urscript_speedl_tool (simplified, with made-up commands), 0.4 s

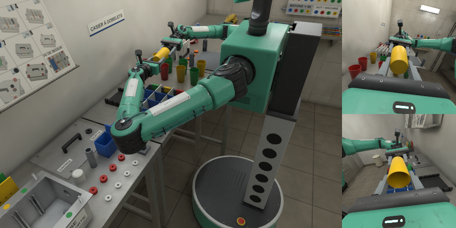R -54 515 1180, -42 21 -88, -90 0 43, 57. L -84 513 1116, 43 0 90, 90 -2 -43, 48. Base. Camera 1618, -2 61 79, 100 4 0

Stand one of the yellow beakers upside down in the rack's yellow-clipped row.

right: speedl(in_tool([0.000, 0.000, 0.000, 0.01, 0.00, 0.00]), a=5)
right: rq_move(83)
left: speedl(in_tool([0.000, -0.001, -0.002, 0.00, 0.00, 0.02]), a=5)
left: rq_move(167)
set_base([0.000, 0.000, 0.000])
